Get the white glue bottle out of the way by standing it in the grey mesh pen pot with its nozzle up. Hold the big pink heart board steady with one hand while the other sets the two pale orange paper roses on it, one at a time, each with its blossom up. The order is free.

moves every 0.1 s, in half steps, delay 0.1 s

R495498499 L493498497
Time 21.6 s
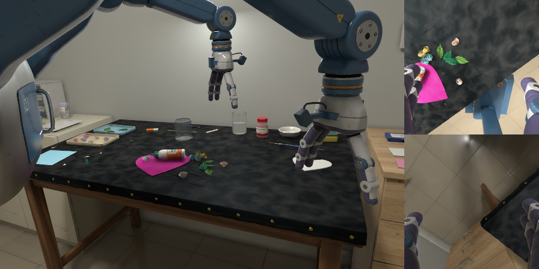C518 R552558364500600500464500593126t500425646i512574647m488574647e477467336 L512541469500600500536500407126t500575645i512426647m488426647e434462439

R497492499 L497492499
R497484499e528538511 L496486498e534538514
R496472498e528522511 L495474499e533522512
R493460497e528508511 L493460497e533508512
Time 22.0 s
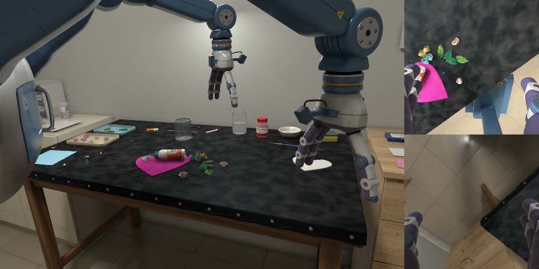C518 R552556364500600500464500593126t500425646i512574647m488574647e477467336 L512539469500600500536500407126t500575645i512426647m488426647e434461439

R492452498e527504509 L492450498e533506512
R495440499e525498510 L493440497e531502512
R495442499e525500510 L493442497e532502513
R496448498e528504511 L493450497e533506512
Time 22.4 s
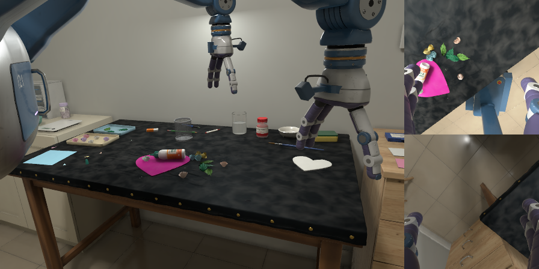C518 R552546364500600500464500593126t500425646i512574647m488574647e477457336 L512529469500600500536500407126t500575645i512426647m488426647e433452439

R496454498e530506510 L495454499e534508514
R493454497e528506511 L495454499e534508514
R493452497e528506511 L493452497e534508514
R495454499e529508513 L493456497e536508513
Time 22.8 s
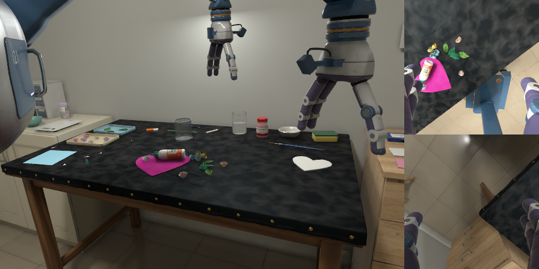C518 R552536364500600500464500593126t500425646i512574647m488574647e477447336 L512519470500600500536500407126t500575645i512426647m488426647e433442439

R495456499e531508512 L493456497e536508513
R495454499e531506512 L493454497e536508513
R495454499e531508512 L493456497e536508513
R493452497e531506512 L491454496e536508513
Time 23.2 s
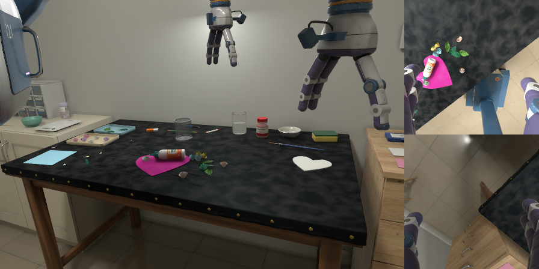C518 R552527364500600500464500593126t500425646i512574647m488574647e477438336 L512510469500600500536500407126t500575645i512426647m488426647e433433439

R493454497e531510512 L491456496e537510515
R493458497e531512512 L491462496e537512515
R495468499e533516512 L491472496e540516515
R495482499e533528512 L491484496e540528515
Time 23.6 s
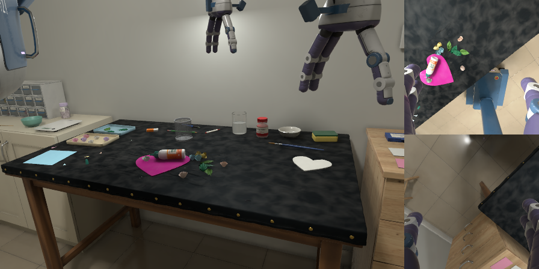C518 R552518364500600500464500593126t500425646i512574647m488574647e477429335 L512501469500600500536500407126t500575645i512426647m488426647e433423439

hold
hold
hold
hold
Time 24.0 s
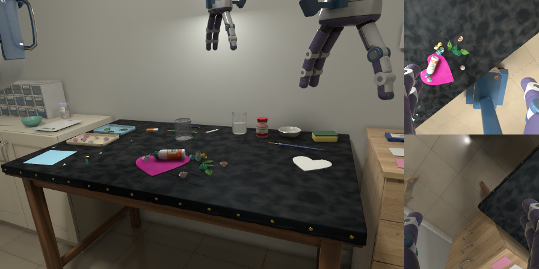C518 R552517364500600500464500593126t500425646i512574647m488574647e477425336 L512500469500600500536500407126t500575645i512426647m488426647e433420439

R493496497 L488508503498502497500t500496500i500505500m500505500
L483522510496504493500t500488500i500512500m500512500
L473542521493508488500t500488500i500512500m500512500
L466560533490512480500t500490500i500511500m500511500
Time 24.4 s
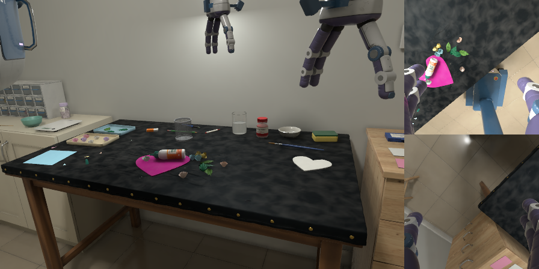C518 R552517364500600500464500593126t500425646i512574647m488574647e477425336 L511503471503600498534497406116t500568646i512434647m488434647e432419441

L460576541489514474500t500493500i500511500m500511500
L454584547489514471500t500494500i500511500m500511500
L449588547491514470500t500494500i500511500m500511500
L447590547493514469500t500494500i500511500m500511500
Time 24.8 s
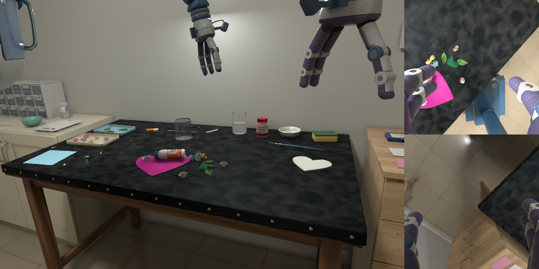C518 R552517364500600500464500593126t500425646i512574647m488574647e477425336 L504520479521597488522484404094t500558646i512447647m488447647e424419453

L444584543494512471500t500493500i500511500m500511500
L440584544494510471500t500492500i500511500m500511500
L439578542498510473500t500491500i500512500m500512500
L436574541500508474500t500491500i500511500m500511500
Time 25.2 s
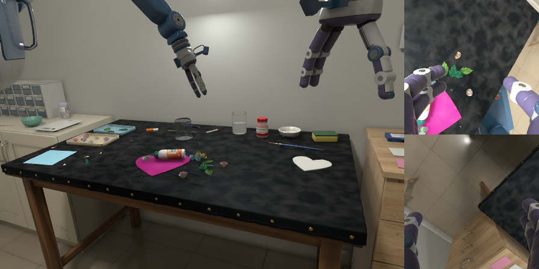C518 R552517364500600500464500593126t500425646i512574647m488574647e477425336 L494538488539590480509475404073t500550646i512460647m488460647e413426472

L436568537503506477500t500491500i500505500m500505500
L436560534503504482500t500492500i500504500m500504500
L436556530504504484500t500489500
L438552529504502484500t500493499i500508499m500508499
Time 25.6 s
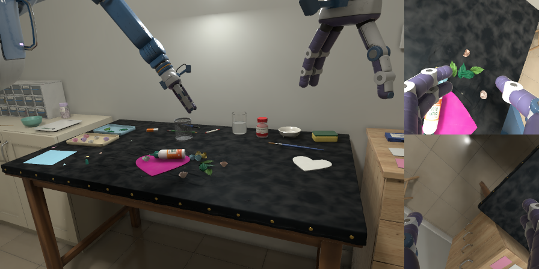C518 R552517364500600500464500593126t500425646i512574647m488574647e477425336 L483552495552582479500475403055t500540646i512467647m488467647e401439486

L438550529507502484500i500501500m500501500
L435548528507502484500t500491498i500506499m500506499
L431546526508502486500t500498500i500497500m500497500
L431544526509500485500m500498500
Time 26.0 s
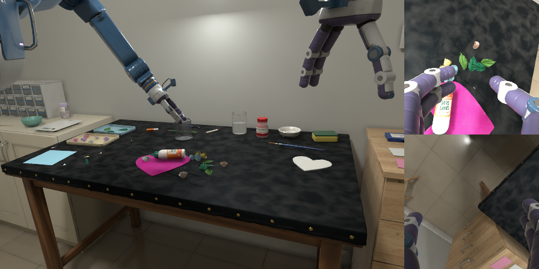C518 R552517364500600500464500593126t500425646i512574647m488574647e477425336 L472564500562576480496478402041t500531645i512472646m488472646e390450493

L430542524509500485500
L427542523512500485500
L425544523514498484500m500499500
L420544523516496483500
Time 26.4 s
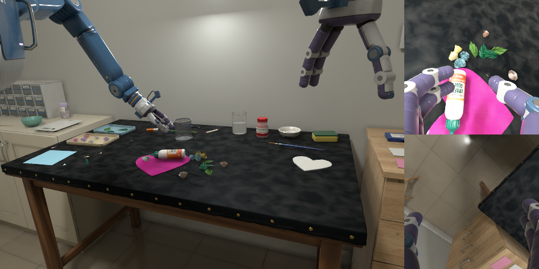C518 R552517364500600500464500593126t500425646i512574647m488574647e477425336 L459574505570569486494486401045t500531645i512469646m488470647e380461497

L423540519517496485500
L432534516516496488500
L448524511514496492500
L464514506509496495500
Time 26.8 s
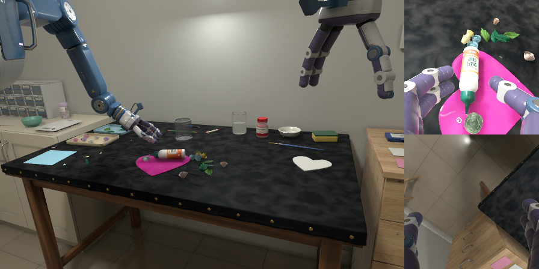C518 R552517364500600500464500593126t500425646i512574647m488574647e477425336 L446584509578562495496497400045t500532645i512469646m488469647e375469498

L479504504505498497500
hold
hold
hold
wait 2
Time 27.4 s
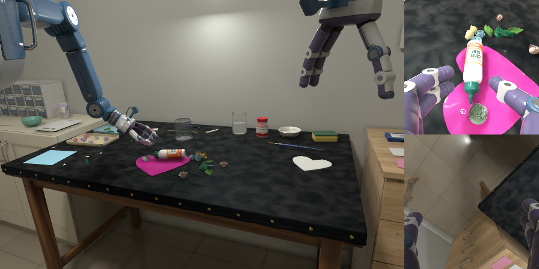C518 R552517364500600500464500593126t500425646i512574647m488574647e477425336 L443585510579561498497500400045t500532645i512469646m488469647e376471498

L492492498
hold
hold
hold
L496500500
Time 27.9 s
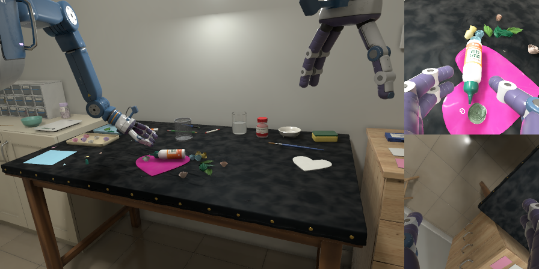C518 R552517364500600500464500593126t500425646i512574647m488574647e477425336 L443585510579561498497500400045t500532645i512469646m488469647e375471498

L500508500501502502500
L504520500501504502500
L507530500
L507536500500502500500
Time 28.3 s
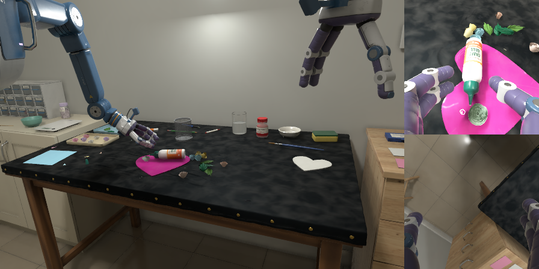C518 R552517364500600500464500593126t500425646i512574647m488574647e477425336 L444588510579561497495501400045t500532645i512469646m488469647e382473497

L506538499500502500500
L502532499500502500500
L499522498
L496514498
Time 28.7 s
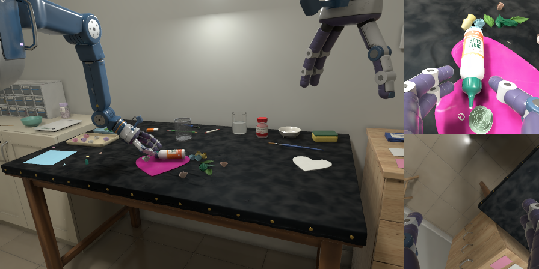C518 R552517364500600500464500593126t500425646i512574647m488574647e477425336 L446596510579561495493500400045t500532645i512469646m488469647e395481494

L495508499
hold
L496498500
hold
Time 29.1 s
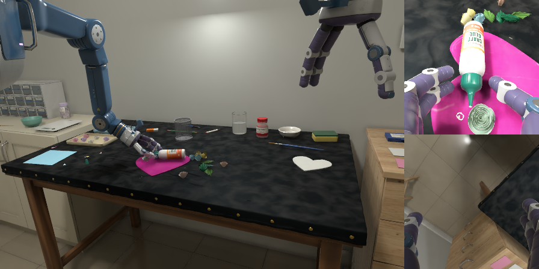C518 R552517364500600500464500593126t500425646i512574647m488574647e477425336 L446599509579561495493500400045t500532645i512469646m488469647e397484493

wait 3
L496496500
L494496501
hold
hold
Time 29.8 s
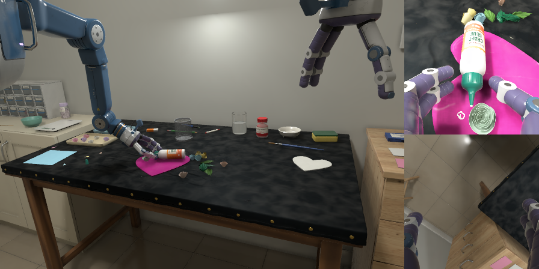C518 R552517364500600500464500593126t500425646i512574647m488574647e477425336 L446599510579561495494500400045t500532645i512469646m488469647e397484493

hold
Lt500495500i500505500m500505500
hold
Lm500505500
Lt500495500i500505500m500505500
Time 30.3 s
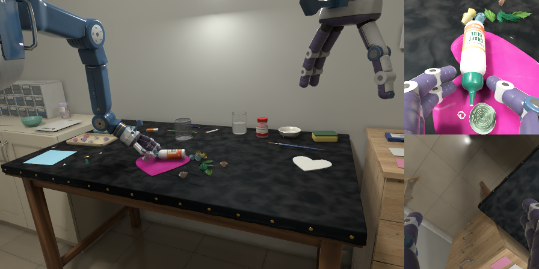C518 R552517364500600500464500593126t500425646i512574647m488574647e477425336 L446599510579561495494500400038t500528645i512473646m488473646e397484493

Lt500495500i500505500m500505500
Lm500505500
Lt500495500i500505500m500505500
Lt500495500i500505500m500505500
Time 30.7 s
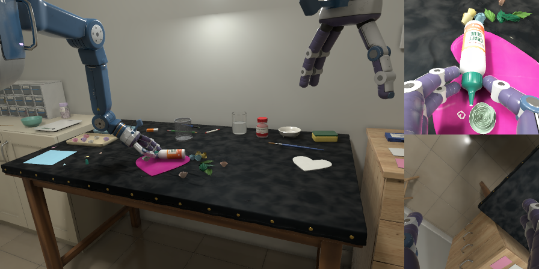C518 R552517364500600500464500593126t500425646i512574647m488574647e477425336 L446599510579561495494500400028t500523645i512477646m488478646e397484493

Lm500505500
Lt500501500i500505500m500501500
Li500505500m500500499
Li500502500
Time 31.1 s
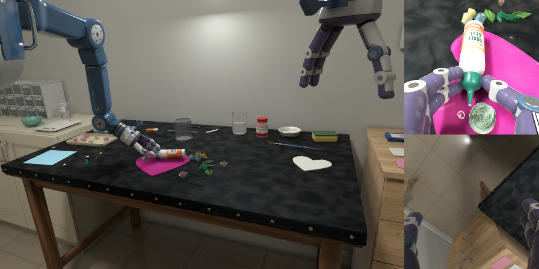C518 R552517364500600500464500593126t500425646i512574647m488574647e477425336 L446599510579561495494500400023t500521646i512482647m488480647e397484493

Lt500485495i500507497m500510497
Lt500475490i500514494m500518494
L496496498t500477491m500516495
L496494498t500477489i500516493m500519493
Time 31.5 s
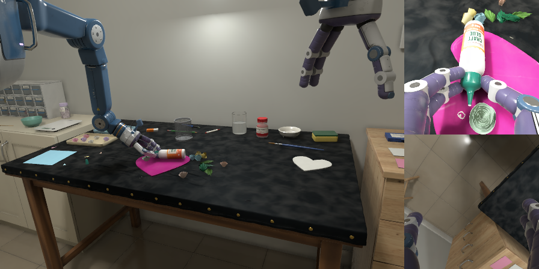C518 R552517364500600500464500593126t500425646i512574647m488574647e477425336 L446599510579561495494500400019t500519645i512484646m488481646e397484493

L496486500t500477489i500517493m500520492
L496474500m500521492
L496464500t500476489i500517493
L496458500t500476488i500518492m500522491
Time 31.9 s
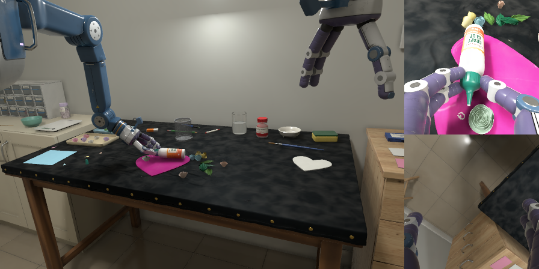C518 R552517364500600500464500593126t500425646i512574647m488574647e477425336 L446596510579561495494500400018t500518645i512484646m488481646e395481494

L494462501t500474487i500518492m500523490
L493468500t500471485i500521491m500526489
L493478500t500470483i500522490m500527488
hold
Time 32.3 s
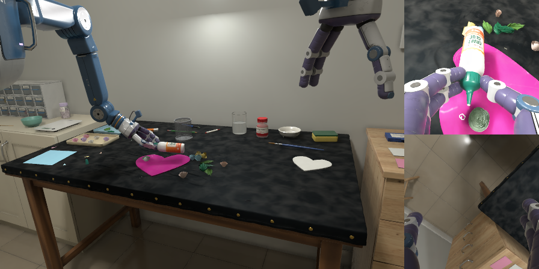C518 R552517364500600500464500593126t500425646i512574647m488574647e477425336 L446589510579561495494500400017t500518645i512485646m488481646e387475497

hold
L496494500
hold
L497492502503502501500
L497490507505506501500
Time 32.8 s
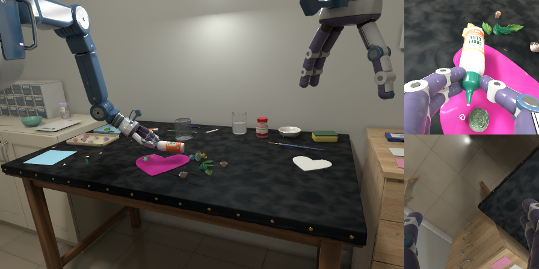C518 R552517364500600500464500593126t500425646i512574647m488574647e477425336 L446589510579561495493500400017t500517644i512485646m488481646e385474497

L499488514510510501500
L504482521515516502500
L507478526521520504500
L507474531525524503500
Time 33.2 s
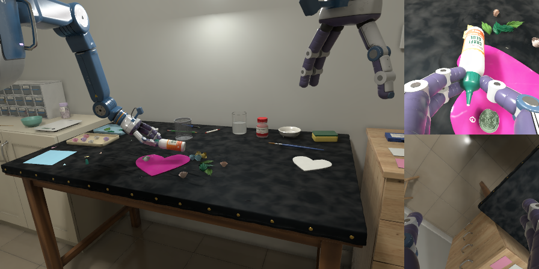C518 R552517364500600500464500593126t500425646i512574647m488574647e477425336 L447587513578563493484509402017t500517644i512485646m488481646e384473497

L508472533528526504500
L509470534529528506500
L508470533529526506500
L506470534528526504500
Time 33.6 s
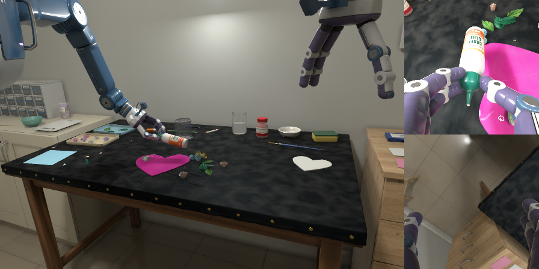C518 R552517364500600500464500593126t500425646i512574647m488574647e477425336 L450582520574567491465527410017t500517644i512485646m488481646e383469497

L506470534528526504500
L507468535529526506500
L508468533529526506500
L505468532529526506500t500471484m500528487
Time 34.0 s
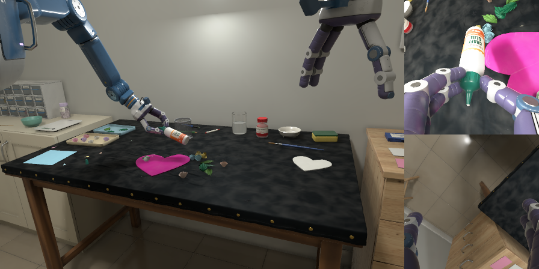C518 R552517364500600500464500593126t500425646i512574647m488574647e477425336 L453578527570571491448542426017t500517644i512485646m488481646e383467497

L505466532529526506500
L504466530529524506500
L504466530530524507500
L504466530529524508500
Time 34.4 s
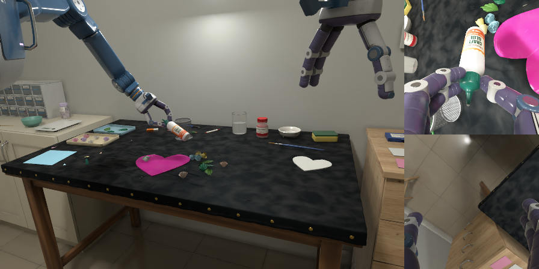C518 R552517364500600500464500593126t500425646i512574647m488574647e477425336 L456573533566575494434554447017t500517644i512485646m488481646e384464497

L504466530529526508500
L503466528527526507500
L503464531530526507500
L503464531530524507500
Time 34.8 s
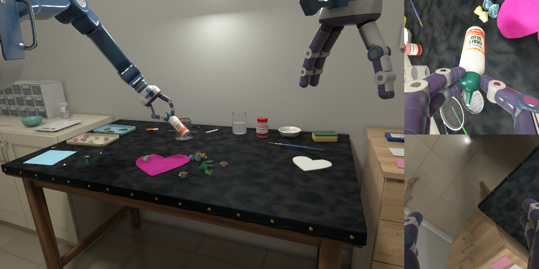C518 R552517364500600500464500593126t500425646i512574647m488574647e477425336 L459567540562579497424559472017t500517644i512485646m488481646e385461496

L501466528529524508500
L501464528529524508500
L501464528529524508500
L500466526529524508500
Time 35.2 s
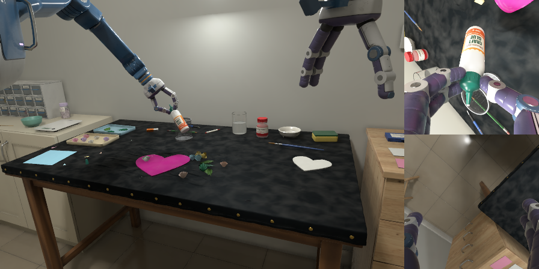C518 R552517364500600500464500593126t500425646i512574647m488574647e477425336 L462562546557582503418557500017t500517644i512485646m488481646e387458496

L501464528530524510500
L500464526530524510500
L500464526530524510500
L497466525530522510500
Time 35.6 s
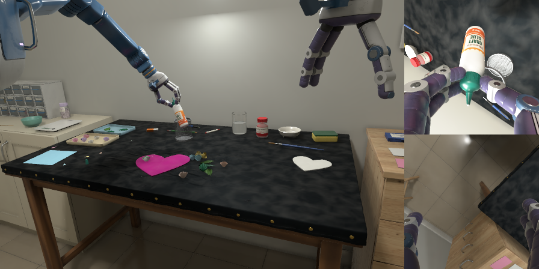C518 R552517364500600500464500593126t500425646i512574647m488574647e477425336 L464556552554584510417550526017t500517644i512485646m488481646e389456495

L497468525528522511500
L497468525531524512500
L497470525531524512500
L496470524529522513500
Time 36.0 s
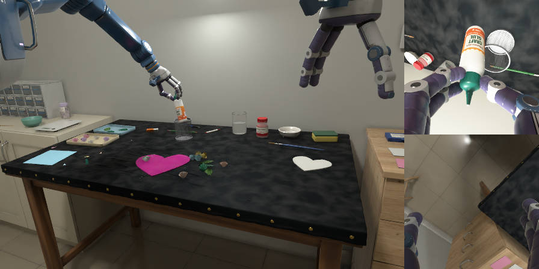C518 R552517364500600500464500593126t500425646i512574647m488574647e477425336 L466551559550584519421536550017t500517644i512485646m488481646e391454494

L496472524529522513500
L496474524529522513500
L495478522529520513500t500471485m500529486
L494480518528518511500
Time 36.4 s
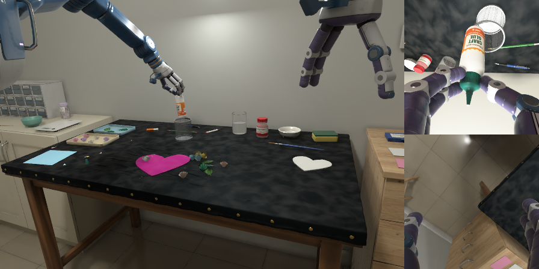C518 R552517364500600500464500593126t500425646i512574647m488574647e477425336 L468547565547584528429517568017t500517644i512485646m488481646e394453493

L491482512521514508500
L491484508513508506500
L490488504509504504500
hold
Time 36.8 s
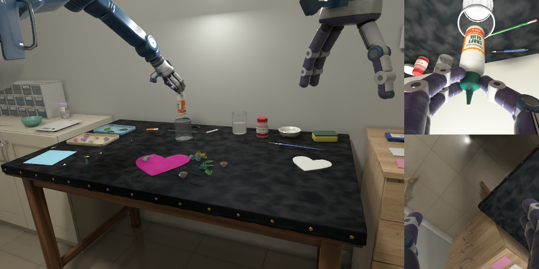C518 R552517364500600500464500593126t500425646i512574647m488574647e477425336 L469545569546582534436504576017t500517645i512485646m488481646e395452493

hold
L485492495
hold
L485496495
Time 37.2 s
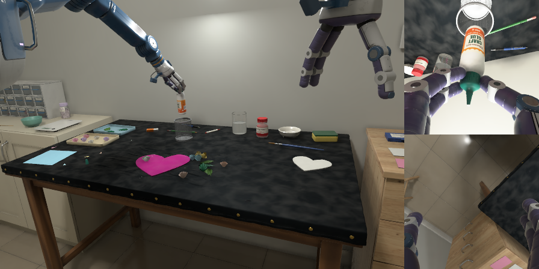C518 R552517364500600500464500593126t500425646i512574647m488574647e477425336 L469545569546582535436503577017t500517645i512485646m488481646e396452493

L487502494
L487516494
L487534494502500499500
L488550496
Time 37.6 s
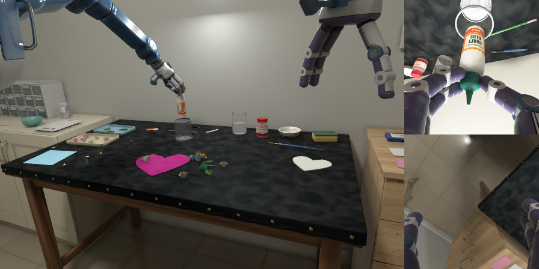C518 R552517364500600500464500593126t500425646i512574647m488574647e477425336 L468549569546582535436503577017t500517645i512485646m488481646e397454493

L488564496503498501500
L492568495503498501500
L491566494
L491558494
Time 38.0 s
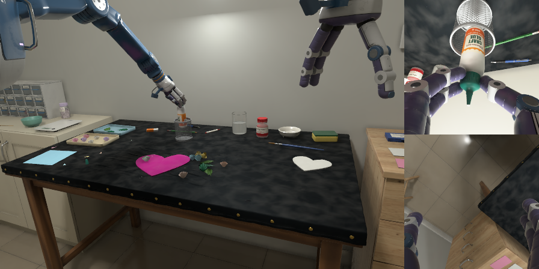C518 R552517364500600500464500593126t500425646i512574647m488574647e477425336 L468563568546581536436502577017t500517645i512485646m488481646e403463492

L491544494
L489530493
L489518493
L489508493
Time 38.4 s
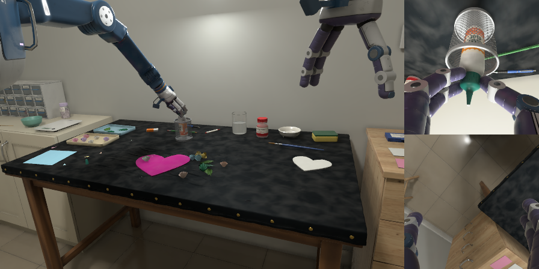C518 R552517364500600500464500593126t500425646i512574647m488574647e477425336 L468573568546581536436502577017t500517645i512485646m488481646e408473490

L489502493
hold
Lt500472486m500530485
R493498497
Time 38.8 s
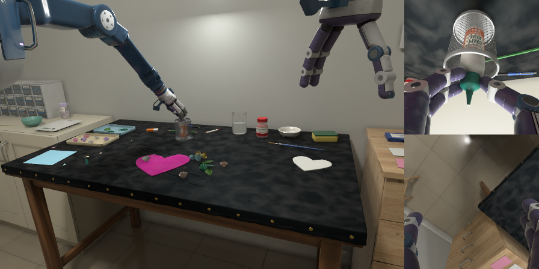C518 R552517364500600500464500593126t500425646i512574647m488574647e477425336 L468575568546581536436502577017t500517645i512485646m488481646e409475490

hold
hold
hold
hold
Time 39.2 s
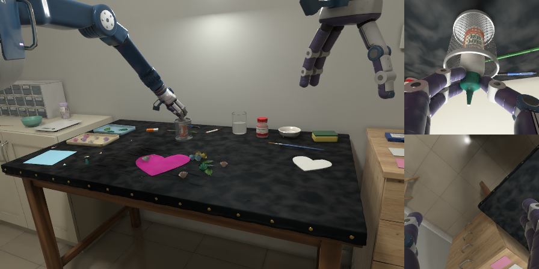C518 R552517364500600500464500593126t500425646i512574647m488574647e477425336 L468575568546581536436502577017t500518645i512485646m488482646e409475490

L489494490
hold
hold
L490492492
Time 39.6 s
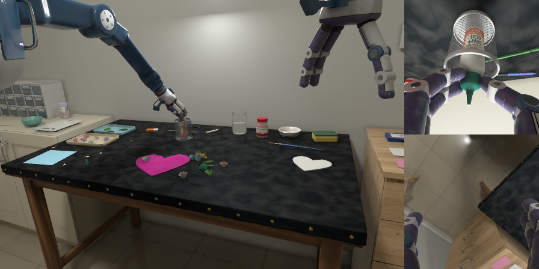C518 R552517364500600500464500593126t500425646i512574647m488574647e477425336 L468575568546581536436502577017t500518645i512485646m488482646e409475490

hold
Lt500478490i500516493m500523489
Lt500492497i500506498m500508497
Lt500501500i500499500m500499500
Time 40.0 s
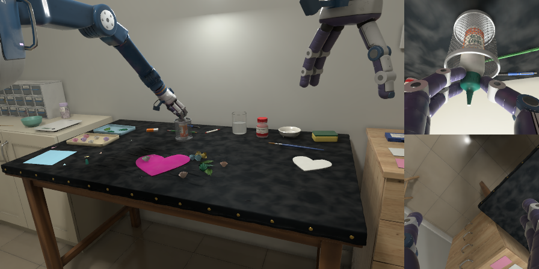C518 R552517364500600500464500593126t500425646i512574647m488574647e477425336 L469575568546581536436502577018t500518645i512485646m488482646e409475490

Lt500503500i500497500m500497500
Lt500504500i500495500m500495500
Lt500512500i500486500m500488500
hold
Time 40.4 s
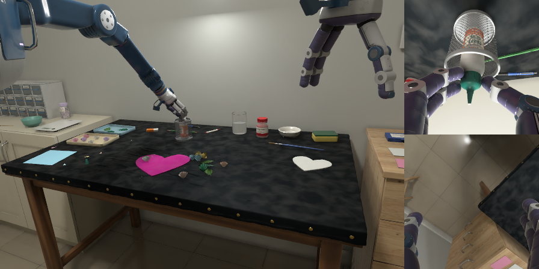C518 R552517364500600500464500593126t500425646i512574647m488574647e477425336 L469575568546581536436502577026t500522645i512481646m488478646e409475490

Lt500507500i500491500m500494500
hold
hold
hold
